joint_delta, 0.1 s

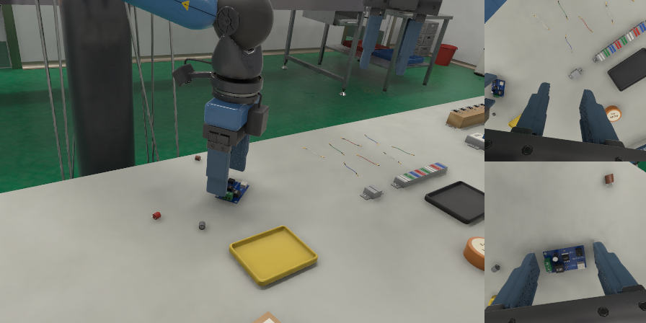R joints -26 25 57 0 -82 -10, 523 5 29, 0 0 -100, -59 80 0, 69. L joints 0 27 85 0 -112 -48, 587 215 204, 0 0 -100, 74 67 0, 40. Torso joints 845. Camera 937 -281 328, -70 53 -48, 55 83 11

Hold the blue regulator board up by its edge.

R502509464500529498500 L500500501500500500500
